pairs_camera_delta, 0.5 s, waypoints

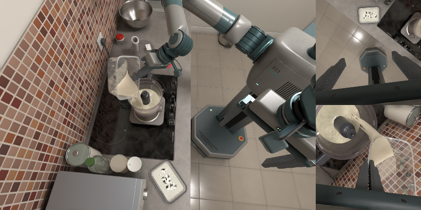R -100 -125 729, -70 36 62, -58 21 -78, 3. L 229 95 419, -1 42 91, -64 -70 32, 128. Camera 946, 2 -42 -91

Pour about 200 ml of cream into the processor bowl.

R: position x=+2 y=+2 z=+0 rotation rx=+1.7 ry=-2.6 rz=+1.2 grip=-3 | L: position x=+0 y=+0 z=+0
